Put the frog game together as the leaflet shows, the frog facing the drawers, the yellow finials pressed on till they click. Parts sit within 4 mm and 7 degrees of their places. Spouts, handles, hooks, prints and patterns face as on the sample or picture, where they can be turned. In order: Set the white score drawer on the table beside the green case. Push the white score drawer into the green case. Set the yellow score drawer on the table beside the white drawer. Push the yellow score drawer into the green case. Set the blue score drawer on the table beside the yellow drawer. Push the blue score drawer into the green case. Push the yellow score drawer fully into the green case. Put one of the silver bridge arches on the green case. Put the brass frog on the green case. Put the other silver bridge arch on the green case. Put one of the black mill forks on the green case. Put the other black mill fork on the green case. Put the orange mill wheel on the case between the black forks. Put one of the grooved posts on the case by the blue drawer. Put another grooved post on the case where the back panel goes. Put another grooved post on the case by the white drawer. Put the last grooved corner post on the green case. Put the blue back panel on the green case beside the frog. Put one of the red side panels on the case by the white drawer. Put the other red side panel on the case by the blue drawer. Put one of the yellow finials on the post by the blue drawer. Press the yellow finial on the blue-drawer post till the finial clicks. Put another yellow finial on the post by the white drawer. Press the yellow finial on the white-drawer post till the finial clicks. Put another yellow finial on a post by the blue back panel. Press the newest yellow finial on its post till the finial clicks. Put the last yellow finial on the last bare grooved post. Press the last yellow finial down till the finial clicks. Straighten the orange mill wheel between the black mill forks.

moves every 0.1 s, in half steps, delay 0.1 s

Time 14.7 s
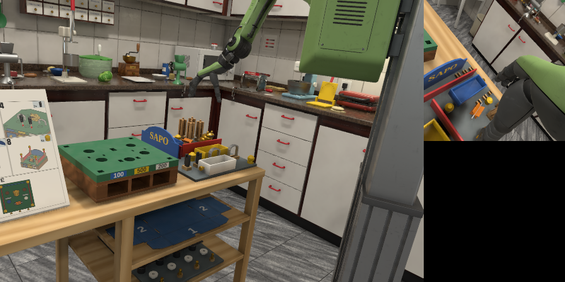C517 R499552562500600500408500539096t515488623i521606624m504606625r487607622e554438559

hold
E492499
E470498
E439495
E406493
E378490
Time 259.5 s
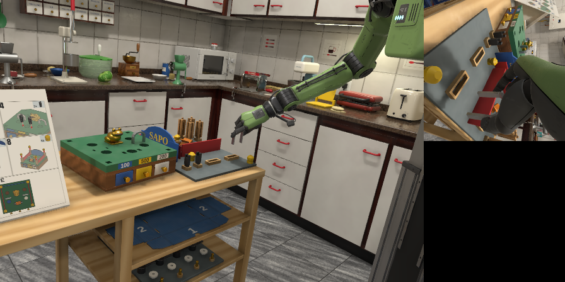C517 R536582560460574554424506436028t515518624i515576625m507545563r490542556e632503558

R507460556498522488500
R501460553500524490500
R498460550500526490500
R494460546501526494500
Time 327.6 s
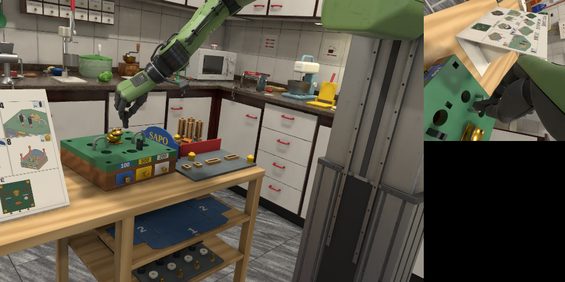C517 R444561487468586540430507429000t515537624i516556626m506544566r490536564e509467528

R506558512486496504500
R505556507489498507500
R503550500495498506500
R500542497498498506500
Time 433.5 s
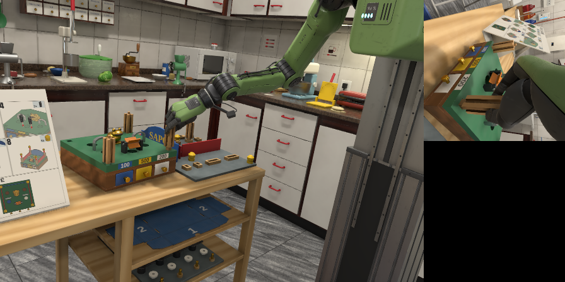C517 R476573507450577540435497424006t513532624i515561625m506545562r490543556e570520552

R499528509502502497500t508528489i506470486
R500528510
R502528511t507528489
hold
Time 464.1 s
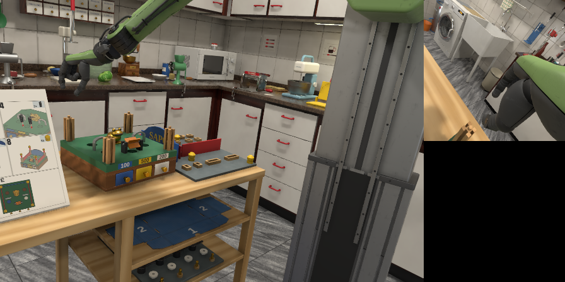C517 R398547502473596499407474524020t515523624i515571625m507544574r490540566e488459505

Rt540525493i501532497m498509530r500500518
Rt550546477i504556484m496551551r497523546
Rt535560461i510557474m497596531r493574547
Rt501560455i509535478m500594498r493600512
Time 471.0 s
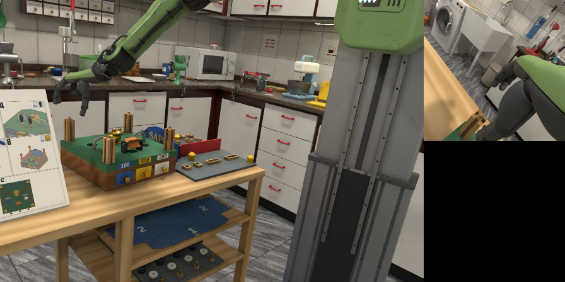C517 R397560502474596501407474527074t515502624i524589625m506592625r490540566e483467502

R493482441489514516500t500512500i500488500m500488500
R498484443484514516500t500511500i500488500m500488500
R507488461486516515500t500510500i500489500m500488500
R516490495497518518500t500509500i500495500m500489500
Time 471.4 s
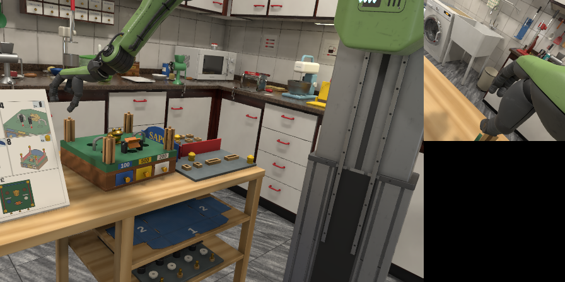C517 R396557491465593497413468538043t515517624i524573625m506576625r490540566e478463497

R517488525509522518500t500508500i500496500m500495500
R508478537514522520500t500503500m500497500
R501466537513520522500i500499500
R499462526511516522500t501508498i499495499m500495499r500500499
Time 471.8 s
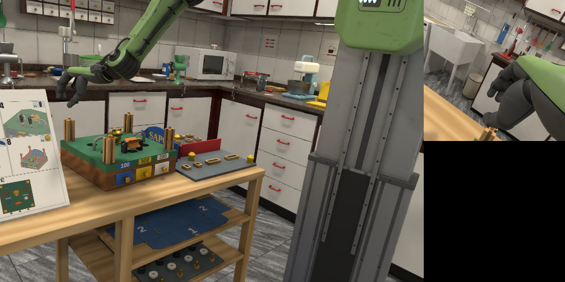C517 R398553495452588506425455549025t515526625i524566626m506567625r490540566e481466500

R499464514506514522500t500502500i500499500m500499500r500501500
R501466509501516521500i500501500r500500501
R507472500499520517500r500500501
R516482484493526511500i500501500
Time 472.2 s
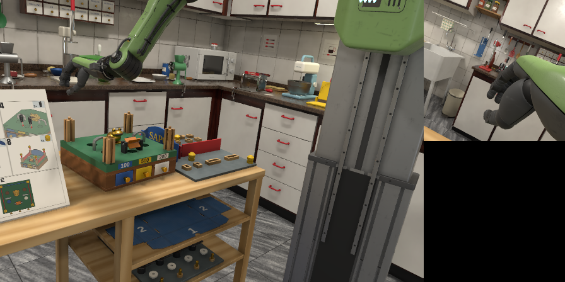C517 R397545499440578517440442555020t515529624i524564625m506565625r490541566e480464498

R520490467488528507500
R523498453486530504500
R526504447485530498500
R528512439483528494500
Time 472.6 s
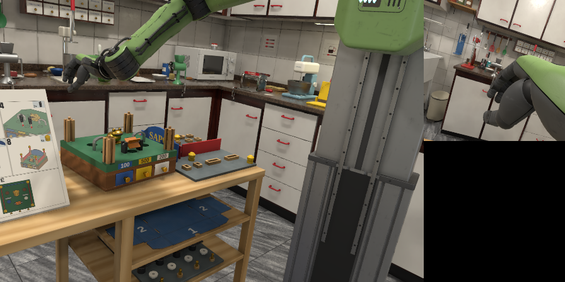C517 R401543494440576524456443570022t515528624i524565625m506565625r490540567e486477503

R530516430479526492500
R534518424477526488500
R535520418477524486500
R535520411476520484500
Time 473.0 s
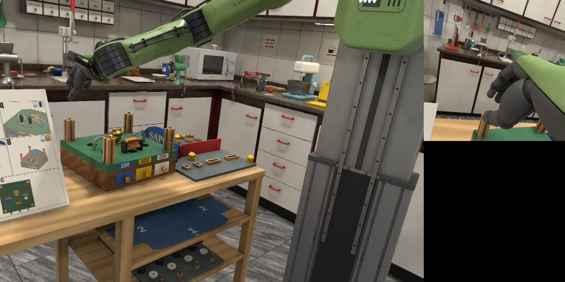C517 R408547479450583524470458585022t515528624i524565625m506565625r490540567e490495496

R536520408475516485500
R536520408476514487500
R535518414477514486500
R533516419482512485500
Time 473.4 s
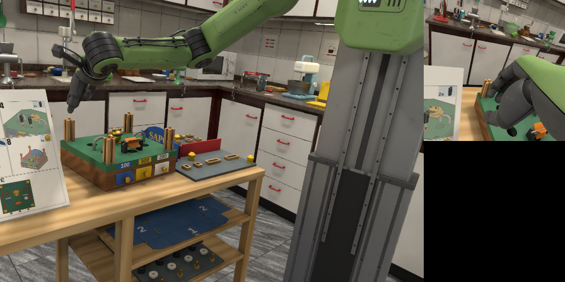C517 R417551459463592514478477595022t515528624i524565625m506565625r490540567e491509482

R529516429485508486500
R524514439487506489500
R519512454490504492500
R511506475494502494500
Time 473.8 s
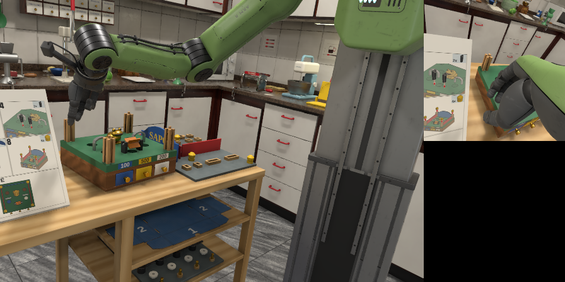C517 R424555443473596504483491598022t515528624i524565625m506565625r490540567e492515470

hold
hold
hold
hold
B500500499
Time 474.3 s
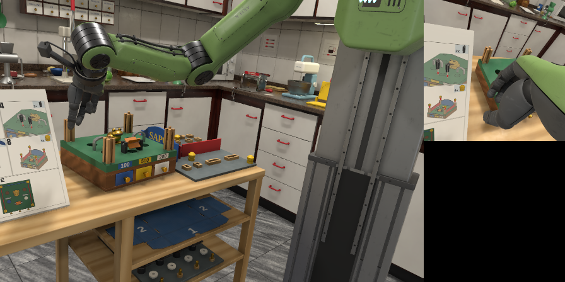C517 R425556440475597502484494599022t515528624i524565625m506565625r490540567e492517467

B500500491
R500500500 B500500479
B499500465
R500500504 B499500454
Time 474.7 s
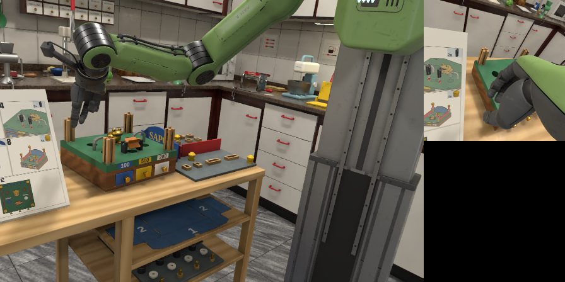C517 R425556446476597503488494599022t515528624i524565625m506565625r490540567e493517470

B499500443
R501500502 B498500435
B498500429
B498500426
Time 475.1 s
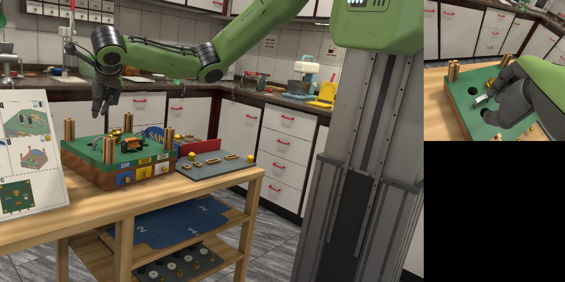C517 R430556477477597508506494600022t515528624i524565625m506565625r490540567e499516486

B499500424
R501500501 B499500425
B498500428
B498500434
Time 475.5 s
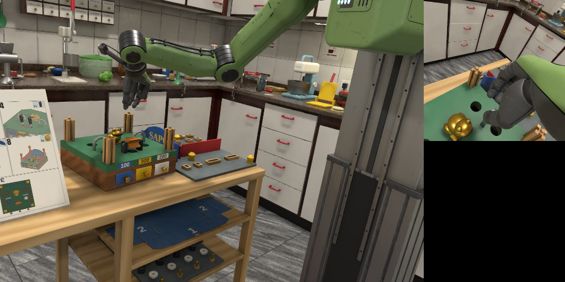C517 R443556513479597513528494596022t515528624i524565625m506565625r490540567e513517507

B499500441
R501498498 B499500451
B499500462
R499498497 B499500475
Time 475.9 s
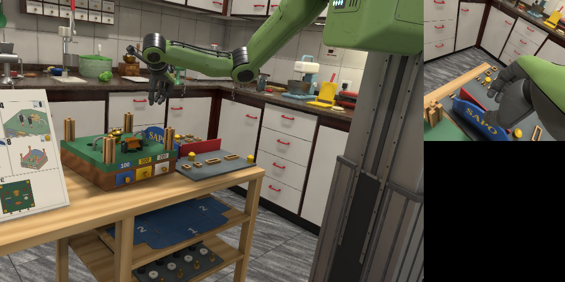C517 R458556538481597516544494590022t515528624i524565625m506565625r490540567e527517520

B500500488
R499498497
hold
hold
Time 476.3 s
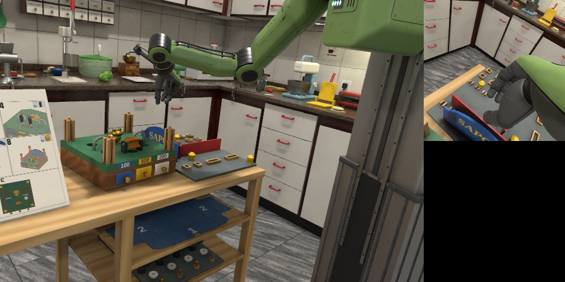C517 R462556542482597516547494588022t515528624i524565625m506565625r490540567e531517523

hold
R502500501
hold
hold
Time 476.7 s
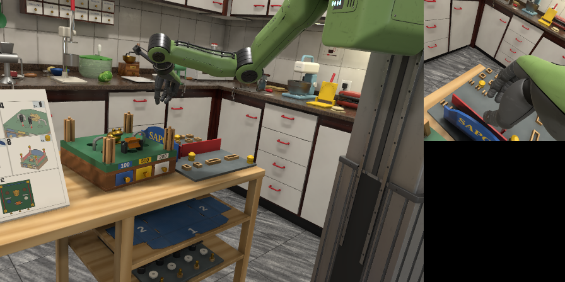C517 R461556542482597516547494588022t515528624i524565625m506565625r490540567e531517523

R500514500496504494500
R499528502494510489500
R498532504491514485500
R500532506490516483500
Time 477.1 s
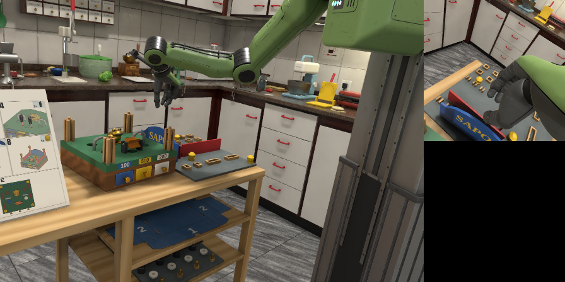C517 R462560542488598514551494586022t515528624i524565625m506565625r490540567e529517521

R500530506490518483500
R498526504491518485500
R499522502491516490500
R500524500492514493500
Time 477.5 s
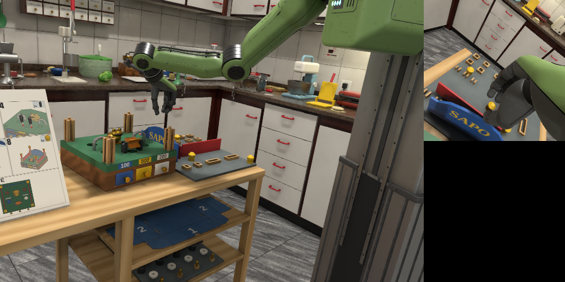C517 R462566543501600507561494579022t515528624i524565625m506565625r490540567e521515516

R500534500494510498500
R500540500
R500526500
R500508500
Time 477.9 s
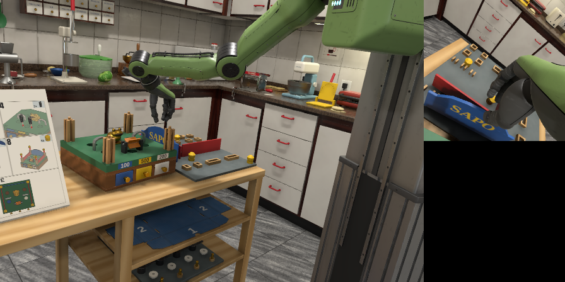C517 R462573543503600503565496576022t515528624i524565625m506565625r490540567e516514512

hold
R501500498500500500500
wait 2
R500522500499498502500
R500544500497498503500
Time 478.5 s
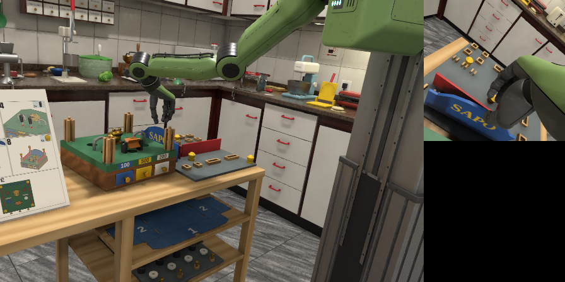C517 R462574543502600503565496576022t515528624i524565625m506565625r490540567e516515512

R502548501497500503500
R500536500499500504500
R498520499
hold
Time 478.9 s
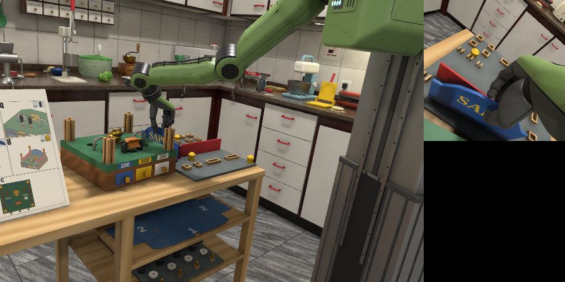C517 R462583543500600501565499576022t515528624i524565625m506565625r490540567e516515510

R500500500500500500500
hold
Rt500505500i500496500m500496500
Ri500495500m500495500
Rt500505500i500495500m500495500
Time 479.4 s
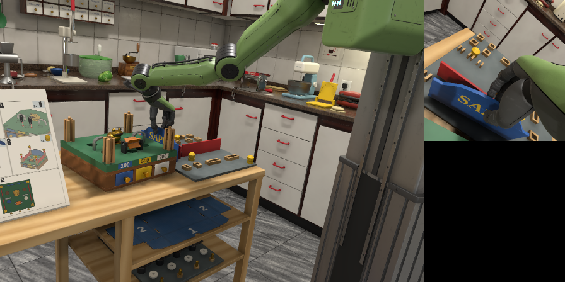C517 R462583543500600501565500576018t515530625i524563625m506563625r490540567e516515509

Rt500505500i500495500m500495500
Rt500505500i500495500m500495500
Rt500505500i500495500m500495500
Rt500505500i500495500m500495500
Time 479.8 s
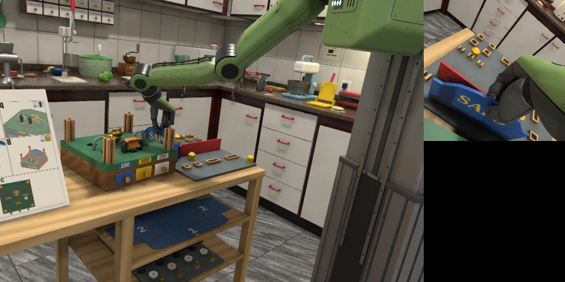C517 R462583543500600501565500576005t515536625i524557626m506557625r490540567e516515509

Rt499500500i500495500m500497500
Rt500505498i499498499m500498499r500500499
Rt501514495i498495498m499495497r500500497
Rt502523491i498492496m499491495
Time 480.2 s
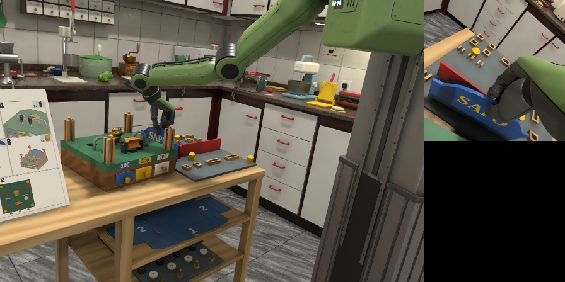C517 R462583543500600501565499576002t515537625i524554626m506554626r490540566e516515509

Rt503524490i498490495m499490494r500500497
Ri498489495m500489494r500500497
Rr500500497
Rr500500497
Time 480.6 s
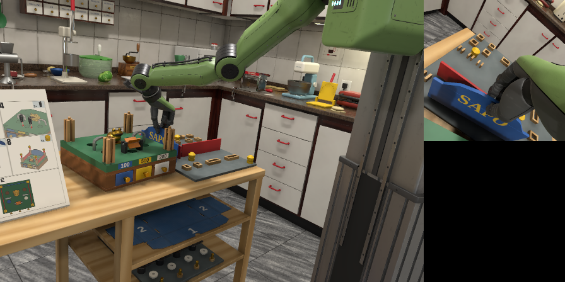C517 R462584543500600501565499576000t515539624i524554625m507554625r490540562e516515509

Rt502522491r500500497
hold
Rr500498502
Rr500498502
Rr500498502
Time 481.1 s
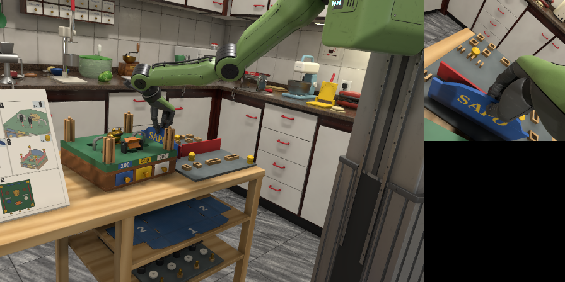C517 R462584543500600501565499576000t516539624i524554625m508554625r490540559e516515509

Rr500498502
hold
Rr500498502
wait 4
R499480497501500498500
R499458497503500497500
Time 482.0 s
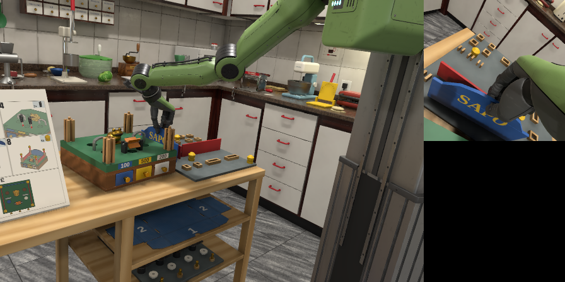C517 R462583543500600501565499576000t516539624i524554625m508554625r490536563e516515509

R500440500505500498500
R502432501505498498500
R500436500506492500500
R501448498510484506500
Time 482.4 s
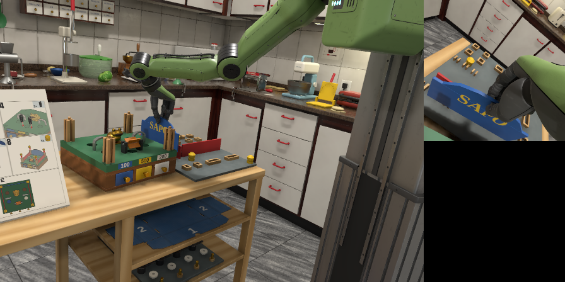C517 R462572543502600504564496577000t516539624i524554625m508554625r490536563e517515513

R505456498514480514500
R503458497514478519500
R493448495512474518500
R479440494507470514500
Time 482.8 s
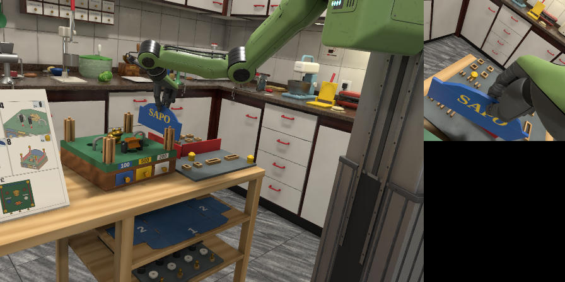C517 R462561543491599512553494584000t516539624i524554625m508554625r490536563e526517519

R461442495502468505500
R448450496497468497500
R441458496494468493500
R441464496493468491500
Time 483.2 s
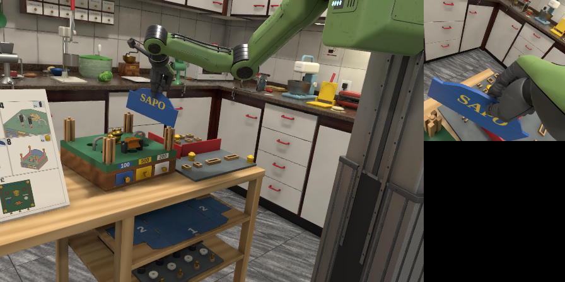C517 R454549542484598511533494594000t516539624i524554625m508554625r490536563e526514523

R443470496493466491500
R444472495494466493500
R447476493496466494500
R448478494496466494500
